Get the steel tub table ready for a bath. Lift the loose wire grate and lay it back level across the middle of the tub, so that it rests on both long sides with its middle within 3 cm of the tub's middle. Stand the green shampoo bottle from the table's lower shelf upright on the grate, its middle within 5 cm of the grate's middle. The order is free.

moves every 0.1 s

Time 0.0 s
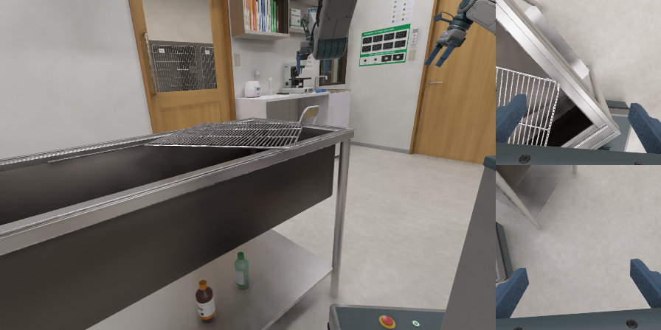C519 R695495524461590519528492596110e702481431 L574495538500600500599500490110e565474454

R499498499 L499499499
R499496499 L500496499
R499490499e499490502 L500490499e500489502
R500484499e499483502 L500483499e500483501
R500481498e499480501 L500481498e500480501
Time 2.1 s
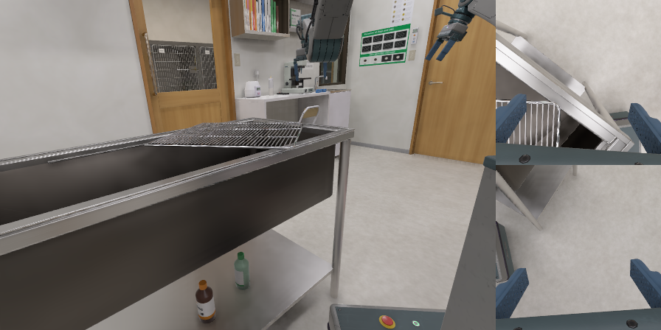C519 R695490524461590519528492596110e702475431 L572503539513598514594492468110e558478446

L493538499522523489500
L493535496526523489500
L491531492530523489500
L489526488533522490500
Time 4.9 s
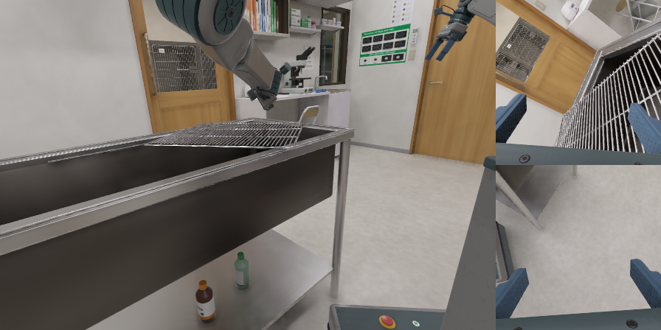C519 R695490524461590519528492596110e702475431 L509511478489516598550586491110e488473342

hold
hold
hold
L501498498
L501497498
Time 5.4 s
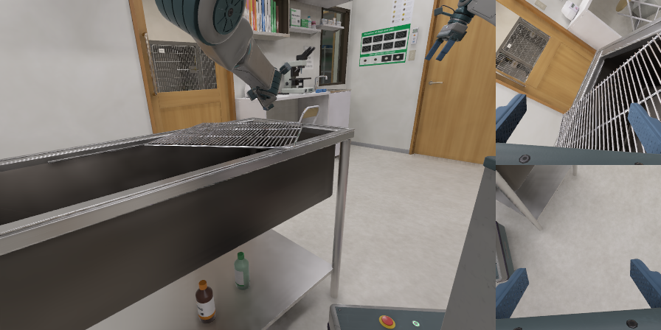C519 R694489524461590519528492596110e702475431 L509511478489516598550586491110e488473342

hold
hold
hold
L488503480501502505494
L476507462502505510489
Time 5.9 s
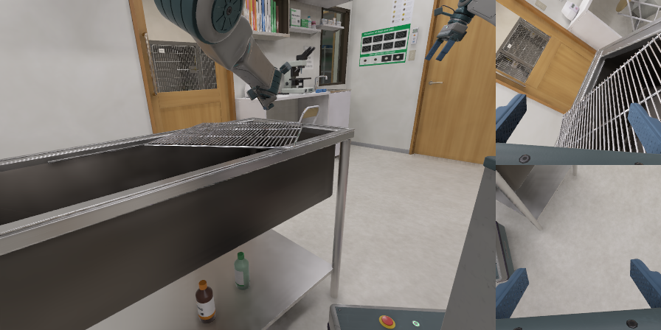C519 R695490524461590519528492596110e702475431 L509510478489516598550586491110e487472341

L465510448503507514500
L463511444504509515484
L463511444505511514500
L464510444505512513495
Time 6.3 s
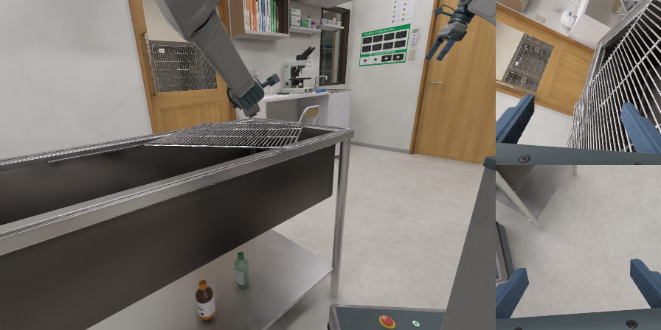C519 R694489524461590519528492596110e702475431 L496515459496511599533594491093e475453336

L464508445505513511500
L463507445505513510500
L461507447504515510500
L460509449502516510500
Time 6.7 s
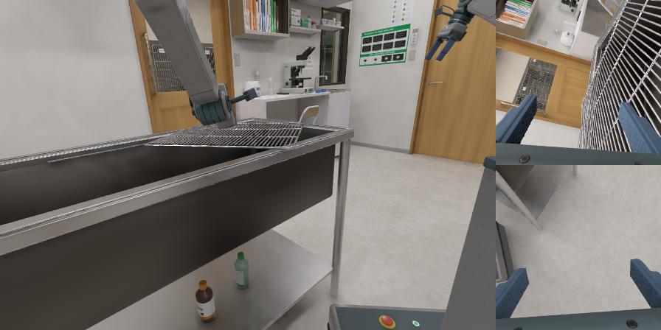C519 R695490524461590519528492596110e702475431 L484518440510507599520598491088e468439336

L461515458498516511500
L465521469493515511500
L473527484487512513500
L481529497484508514500
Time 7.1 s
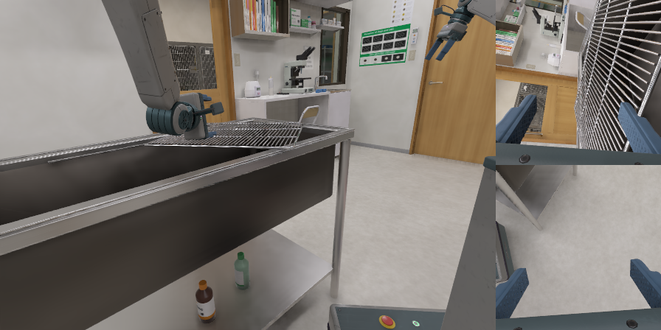C519 R694489524461590519528492596110e702475431 L472525428527516595505598482088e465434339

L491529506482504514500
L497526509482501513500
L501518507486500509500
hold
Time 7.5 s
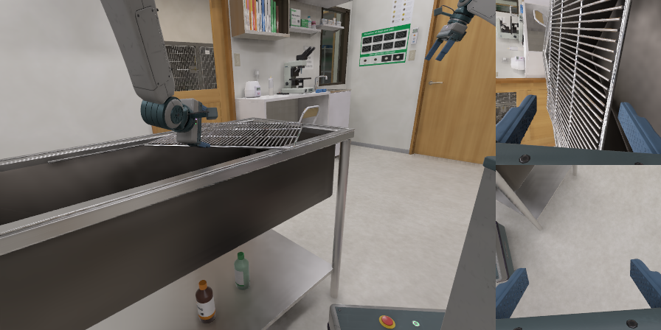C519 R694490524461590519528492596110e702475431 L469533431527536590492593465088e462431344

L501502500497500502500
hold
hold
hold
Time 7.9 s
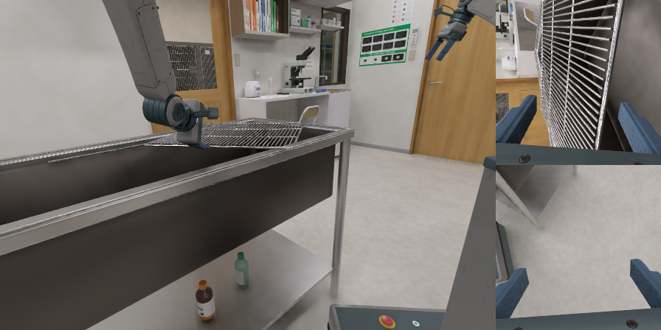C519 R694489524461590519528492596110e702475431 L469535431526541588489591461088e462431345

hold
hold
L501498500
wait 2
L503509506
L505520514
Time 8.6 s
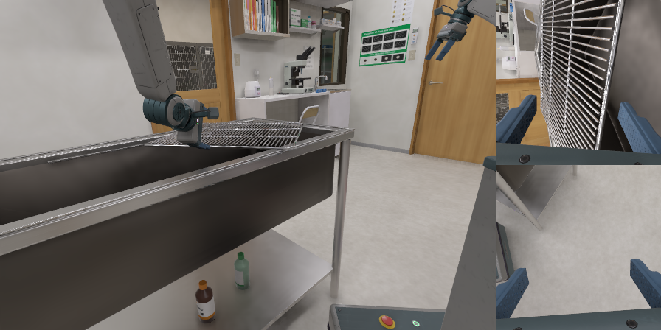C519 R694489524461590519528492596110e702475431 L470535432526541588489591461088e462432344

L509528525
L511530532500499501497
L513526540
L514521544
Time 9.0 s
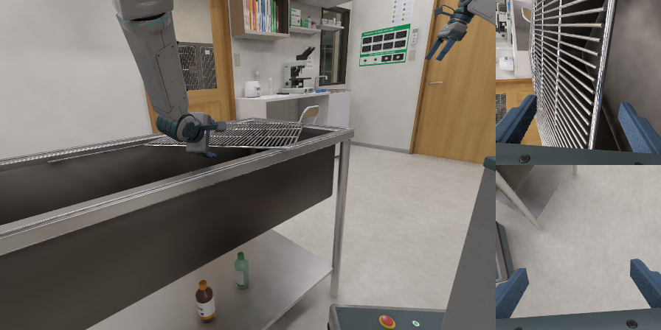C519 R694489524461590519528492596110e702475431 L472545442525540588489592461088e471450342

L514516543
L513512538499500500489
L510508529
L508505521500500500494
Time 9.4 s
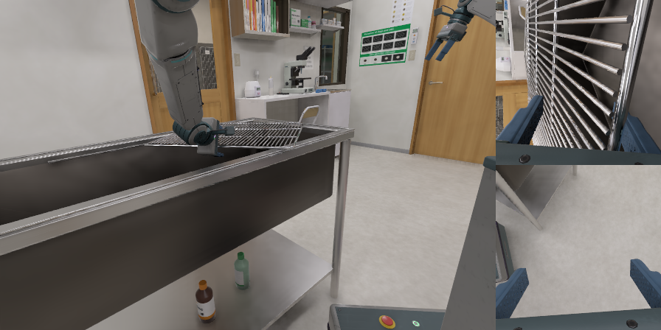C519 R694490524461590519528492596110e702475431 L476550456525541588489591461074e477462346

L505501513
L504498507500500500494
L502492504
L502487503501500500487
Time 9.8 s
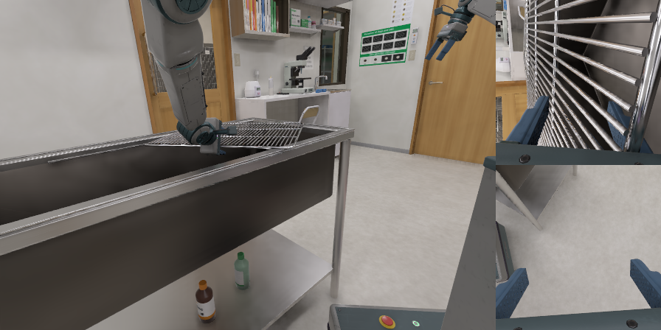C519 R694489524461590519528492596110e702475431 L477551459525541588489591461062e478464348

L502482502
L502477501502500500488
L502471501503500499500
L503469500504500499488
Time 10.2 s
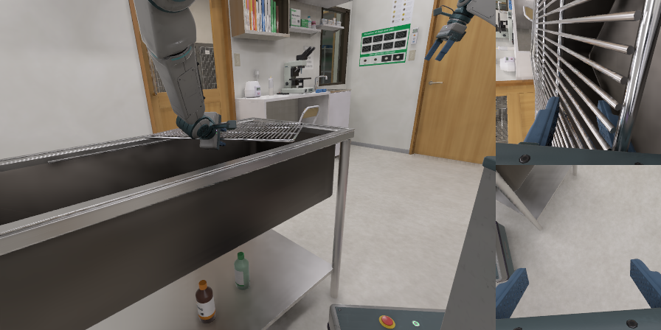C519 R694490524461590519528492596110e702475431 L477545460525539589489592463040e474459348

L503467501504500499500
L503469502504500498490
L503469504505500498488
L503469506505500498490
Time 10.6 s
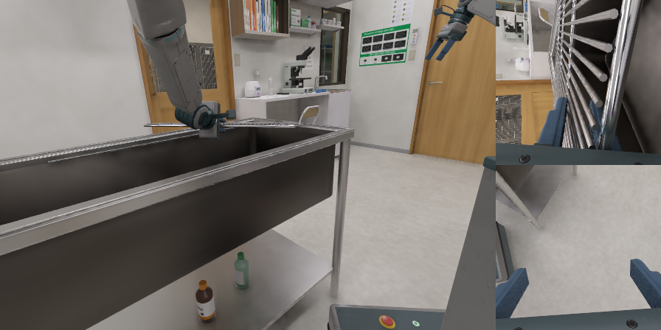C519 R694489524461590519528492596110e702475431 L478535461526531591491595470021e470452348

L504470507504500499490
L504470509503501499491
L505472509501500499493
L505474509499500500494
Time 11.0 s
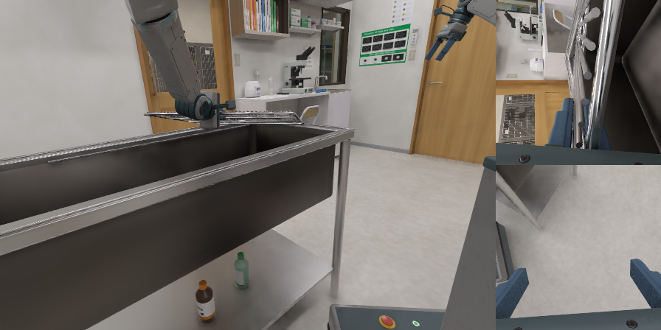C519 R694489524461590519528492596110e702475431 L478526464526525593493597476009e466445351

L505478509497500500495
L504482509
L503487506497501500500
hold
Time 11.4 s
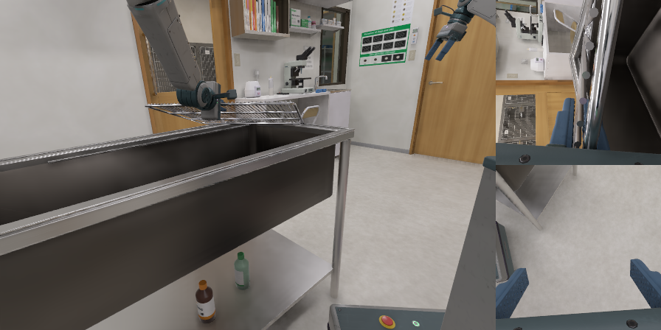C519 R694489524461590519528492596110e702475431 L479520467526527593493596474008e461438355

L502494500
hold
hold
L502497498499500500500
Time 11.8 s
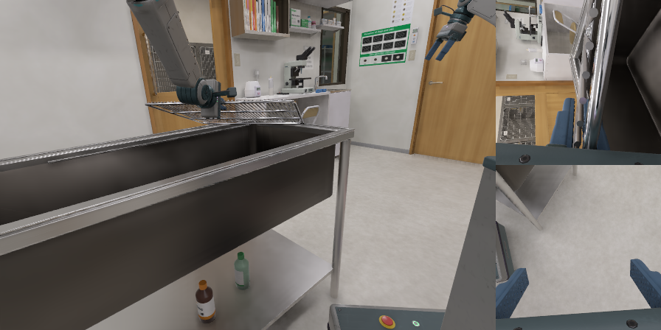C519 R694489524461590519528492596110e702475431 L479520467526527593492596474008e461436356

hold
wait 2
L500493509498501500500
L498488520498503501500
L495484531497505501500
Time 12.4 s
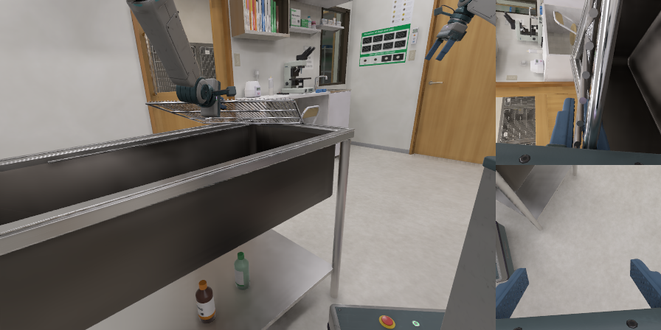C519 R694489524461590519528492596110e702475431 L479518469528528592492596474008e460436358

L494482538497506501500
L494481543496507501500
L496480547496507502500
L499478549496506502500
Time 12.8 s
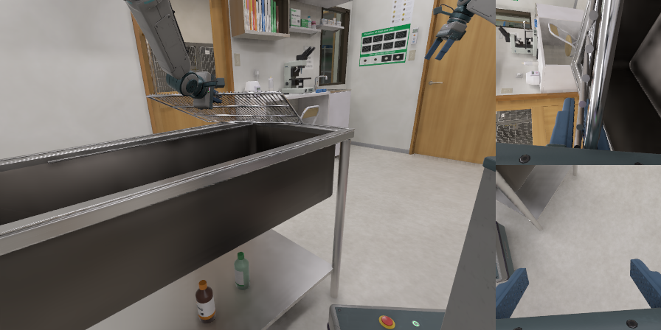C519 R693489523461590519528492596110e702475431 L474514480536532587488595470008e459434365

L502476550496506502500
L505475552495505503500
L508474552495505503500
L511474553495504504500
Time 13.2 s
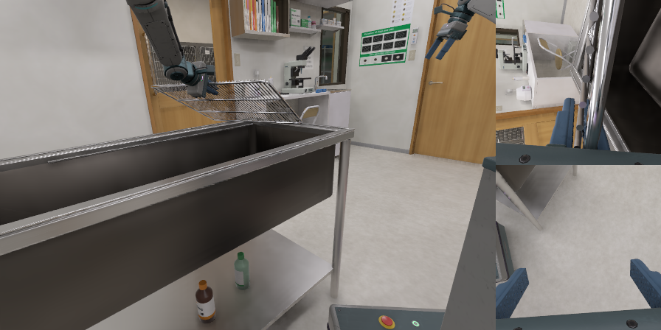C519 R693488523462590519528492596110e702475431 L470506493545540580481592465008e459437373

L514473552494503504500
L517470552493502505500
L521468551492501506500
L526465548491499507500
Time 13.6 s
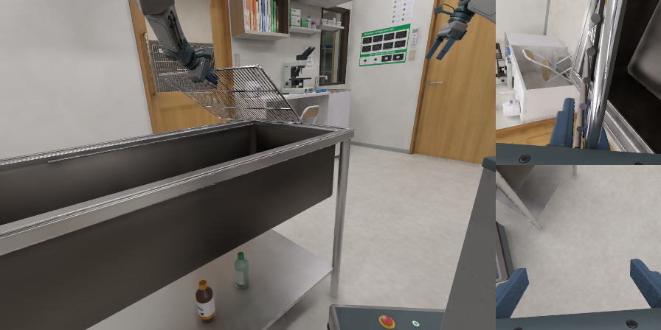C519 R694489523462590519528492596110e703475431 L471496507549552571472586457009e462443383

L530462545490498508500
L533461544489496509500
L535462544489496509500
L535464545489495509500
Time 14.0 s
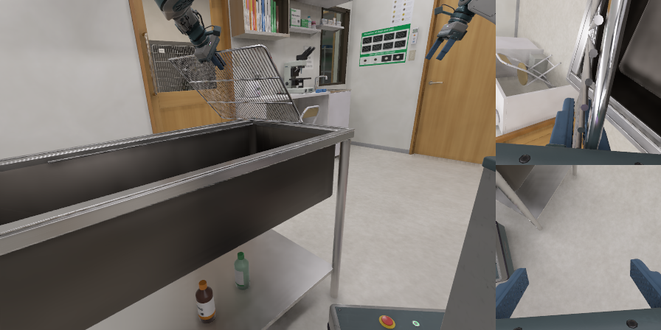C519 R694489523461590519528492596110e702475431 L477483520543567560462574444009e467449398

L536466546490495509500
R502501501 L535469547490496509500
L534472545491496509500
L532476541493497508500
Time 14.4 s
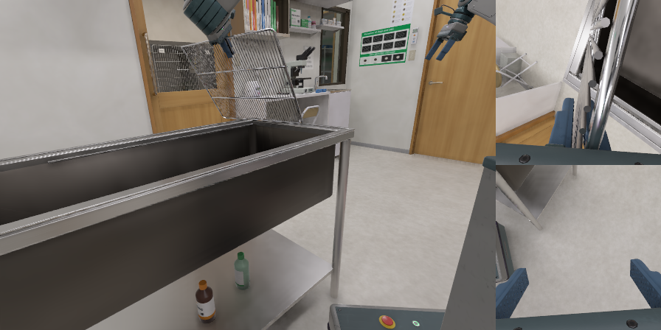C519 R694489524461590519528492596110e702475431 L486472533535581547455559433010e482456423

R502499499 L528480535495497506500
L520487524498497504500
hold
hold
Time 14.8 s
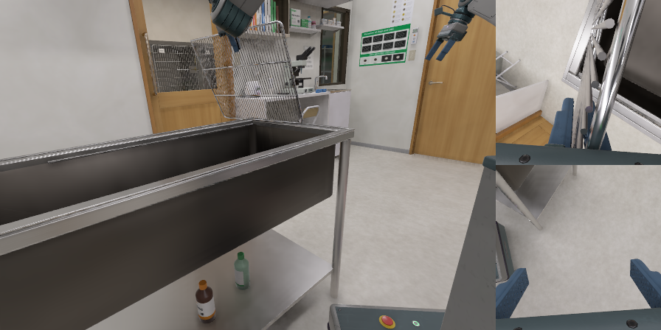C519 R695489524461590519528492596110e702475431 L492467542528587540452549427010e494455438

R500499499
hold
hold
L504494503502497500500
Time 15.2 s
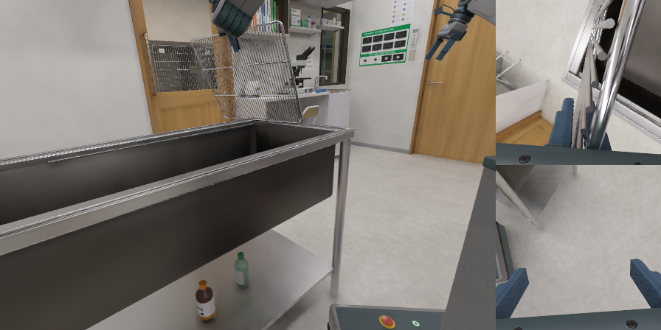C519 R694489524461590519528492596110e702475431 L492467542528587540452549428010e494455438

L503489501501497501500
L503483499499498502500
L503477496498498503500
R501497496 L504470491498499503500
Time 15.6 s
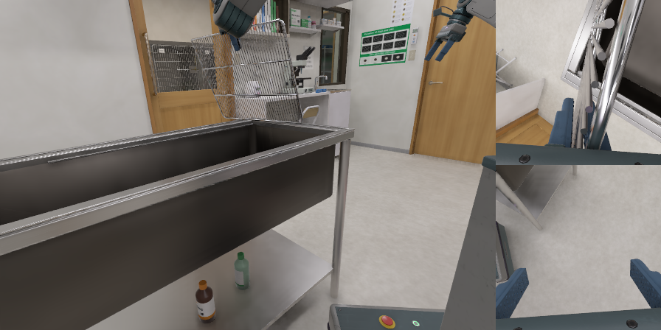C519 R694490525461590519528493596110e702475431 L493465543525589538451546426010e495454440

L507466486499499501500
L511465482499501501500
L517465479500504500500
L523470476501508500500
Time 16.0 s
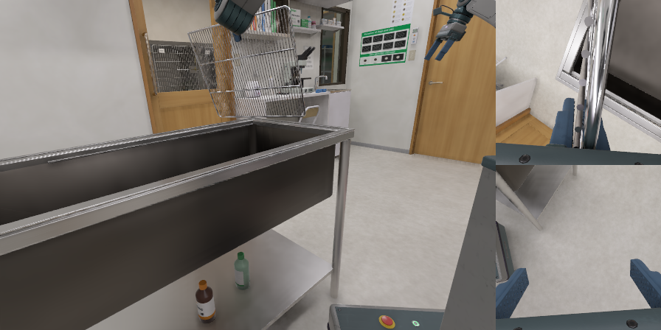C519 R694489524461590519528492596110e702475431 L495457538523592533449540424008e496452442

L528476473502510499500
R502499498 L530481471503512499500
L530485470503513499500
L530486468503513499500
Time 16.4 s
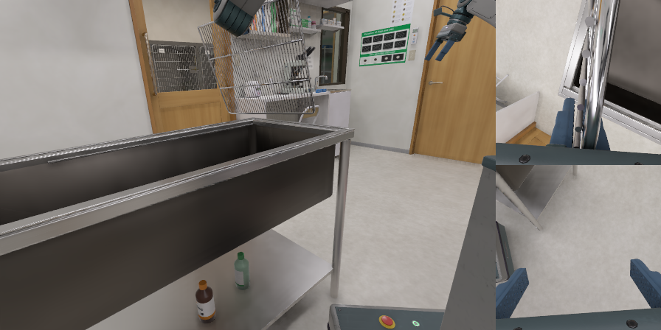C519 R694490525461590519528492596110e702475431 L504452530526592529440539430008e494454440

L531486468503513499500
L531486470503512498500
L529487472502510498500
L524489476502507498500
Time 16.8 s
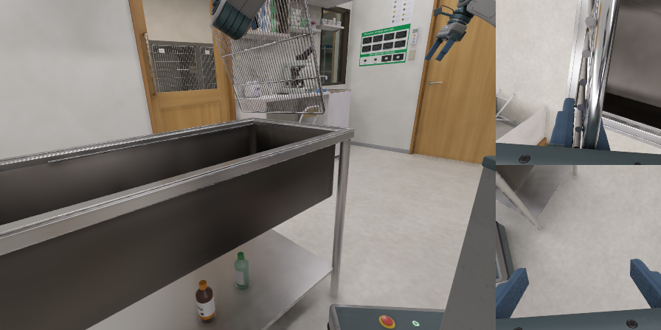C519 R694490524461590519528492596110e702475431 L513450521529592525431538439008e494456437

L519491481
L513492487
hold
hold
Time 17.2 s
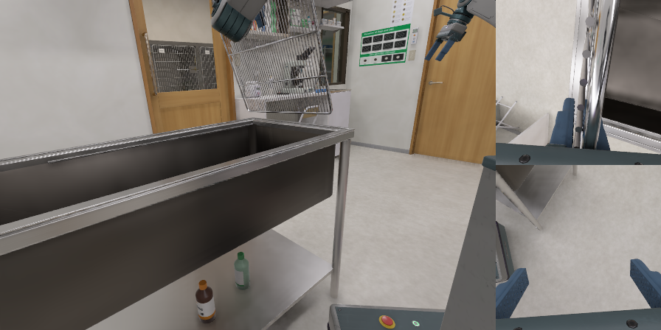C519 R694490524461590519528492596110e702475431 L518450517530592524429538441008e494458435

hold
L502493497503500498500
L502492497503500497500
L502492497504500497500
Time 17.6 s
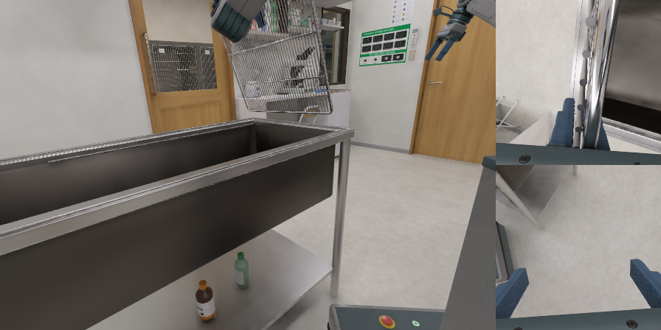C519 R694490525461590519528492596110e702475431 L518450517531592525429539441008e493458435

hold
hold
hold
L503505497503500498500
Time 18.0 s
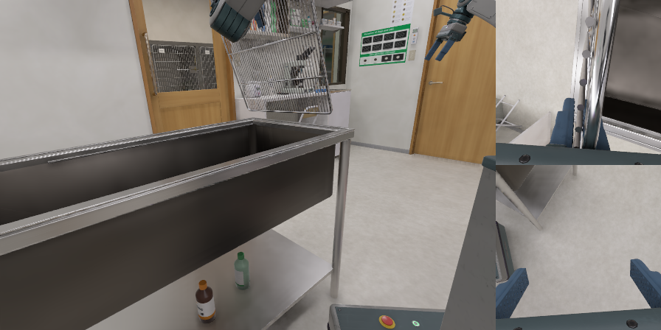C519 R694490524461590519528492596110e702475431 L518450517531592525429540442008e493458434

L504517497504500497500
L505527496504499498500
L504528495503499499500
L503524494503500499500
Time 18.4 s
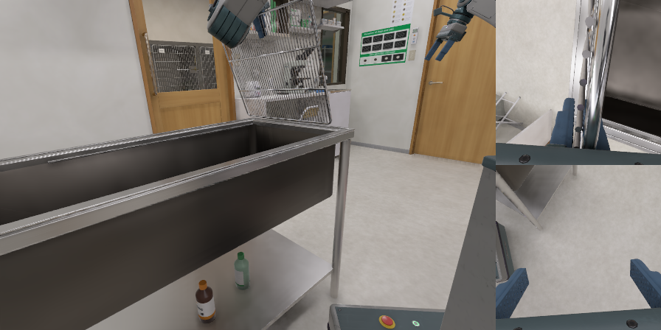C519 R694490524461590519528492596110e702475431 L519461517529591529430541442008e491462429

L502520495
L500516494
L497514493502500497500
L493513490
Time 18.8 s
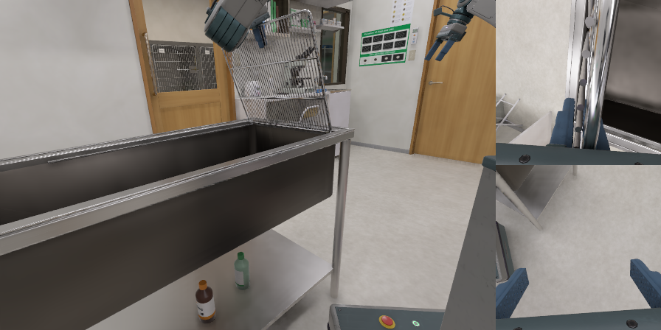C519 R694490524461590519528492596110e702475431 L518469516531591529430542443008e490465423

L490510488503500497500
L491505489
hold
hold
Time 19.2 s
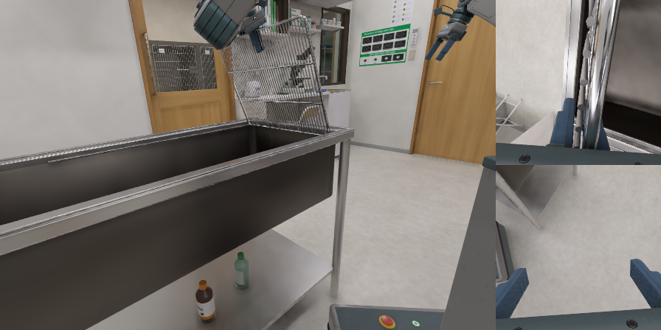C519 R694489524461590519528492596110e702475431 L516472513533590530430544444008e485465417

hold
hold
hold
L490501490504499496500
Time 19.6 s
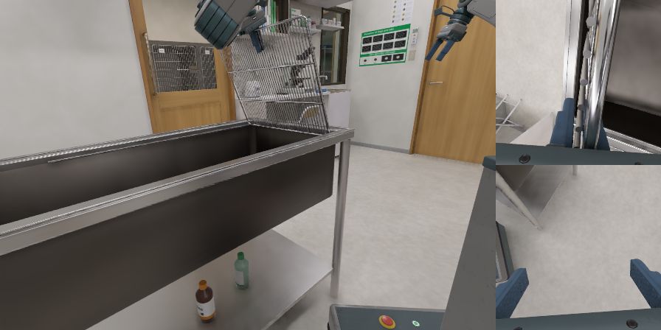C519 R695490524461590519528492596110e702475431 L516472514533590530430544444008e485465417

L480507482507499492500
L470514475509499489500
L466517471509500488500
R500498498 L465519470509500488500
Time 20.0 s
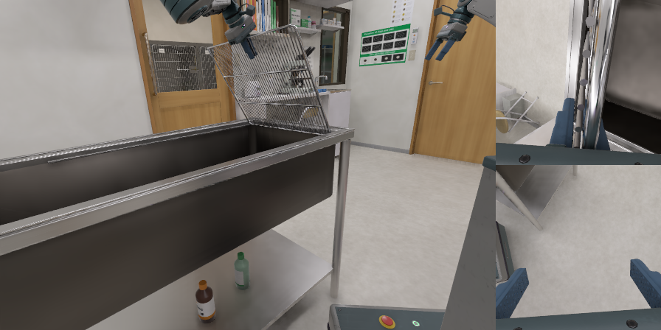C519 R694489524461590519528492596110e702475431 L507479506544581539437558449008e470453399

L466521470510500487500
R503499499 L468524471510499488500
L469525472510499488500
L469528473510499488500
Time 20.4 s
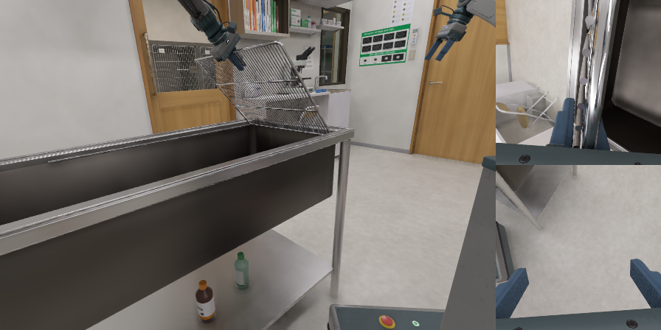C519 R694490524461590519528492596110e702475431 L496489497555569547447573457008e457426385

L468531474511499488500
L468535475511499487500
L469538474511498486500
L469538474511499487500
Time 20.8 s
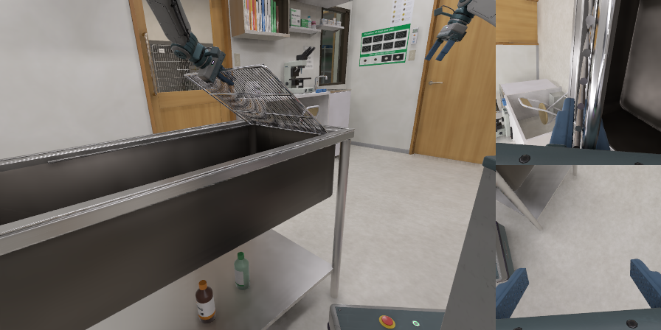C519 R695490524461590519528492596110e702475431 L486502490564553555459585467008e456427380

L470537472510498488500
L469534471509499489500
L468534470506498492533
L465534468504499495500
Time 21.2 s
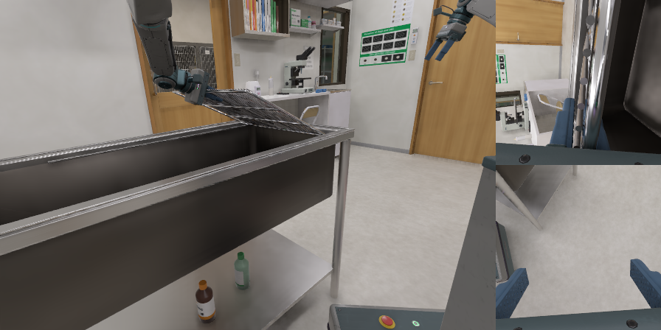C519 R694489524461590519528492596110e702475431 L475515481570538560470592476008e463446373

L462537466502499498540
L465540469499499501540
L471541475497499504540
L481543483495499507540
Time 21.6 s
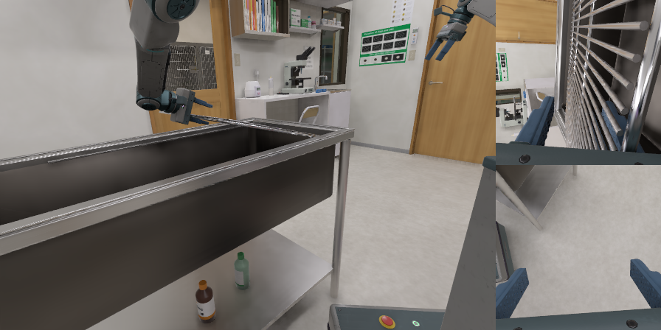C519 R694489524461590519528492596110e702475431 L464529471570538561470592476062e469457374

L490544489494500508537
L496545494493500509500
L499544496492500510503
L500542498492499511500
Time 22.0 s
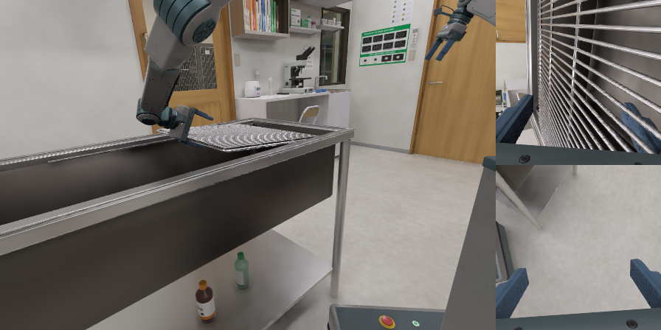C519 R694489524461590519528492596110e702475431 L462545469566548558463588470095e475467380

L501538499492499511503
L501532499493500510500
L501526499494500509500
L498519499
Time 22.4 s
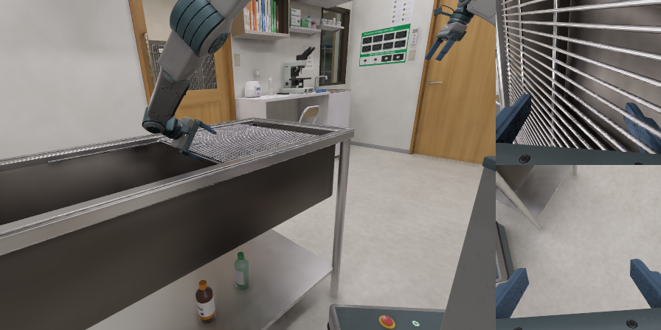C519 R694489524461590519528492596110e702475431 L462556469561557554455582464098e480472386

L496513498
L497510496499500502504
L499506498
hold
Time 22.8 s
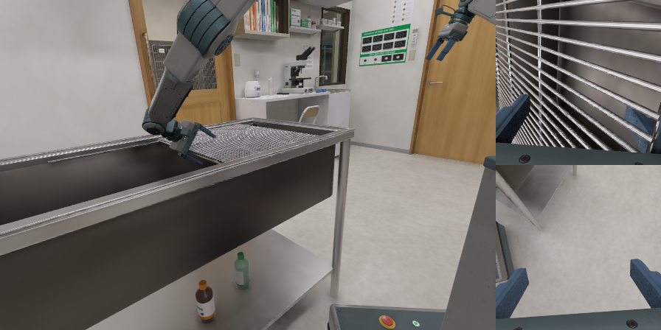C519 R695489524461590519528492596110e702475431 L460559468559561553453580462102e482473390

hold
hold
hold
L498498496500501498500
L494496490499502498500
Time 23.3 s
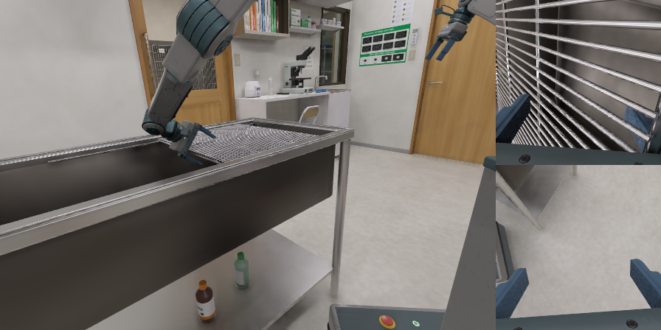C519 R695489524461590519528492596110e702475431 L460560468560561552453579462102e482473390

L487490481499502498500
L481483471
R501498497 L479475461
L480469456
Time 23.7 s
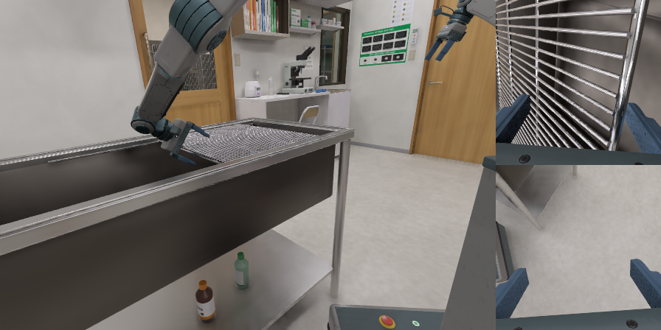C519 R694490525461590519528492596110e702475431 L456557462561560551454580461102e478469385

L483465454
L486462460500500500460
L489462482499497503500
L491462507498493506460
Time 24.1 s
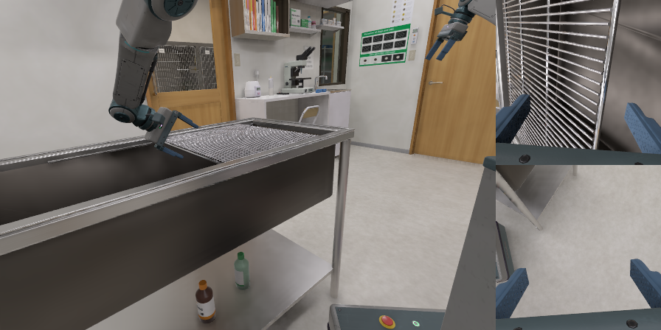C519 R694489524461590519528492596110e702475431 L449544447560561551453579461102e468455369

L496465531499490508500
L502468544500489507460
L512475551502489507460
L520482552504488506460
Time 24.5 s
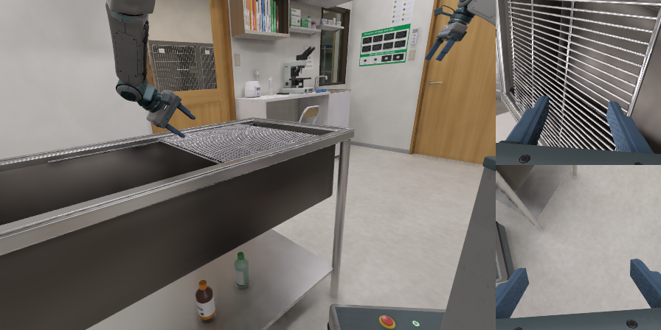C519 R695489524461590519528492596110e702475431 L449534460549566557451575454062e461442368

L527491550506487506460
L532500547508486506460
L536510542509485506473
L536517536510485506500
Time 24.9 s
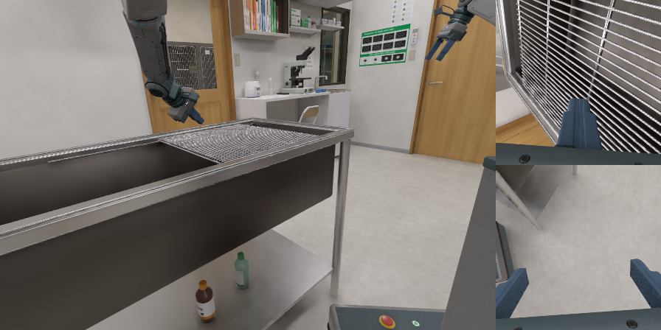C519 R694489524461590519528492596110e702475431 L458534476534565568453574452000e463446368

L526514524508488504500
L515507512
L505501503
hold
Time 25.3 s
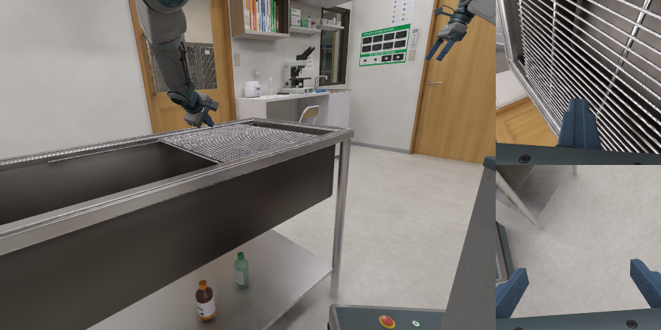C519 R695489524461590519528492596110e702475431 L464538483524561575455576452000e468455367

hold
hold
hold
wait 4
L501498502502497498500
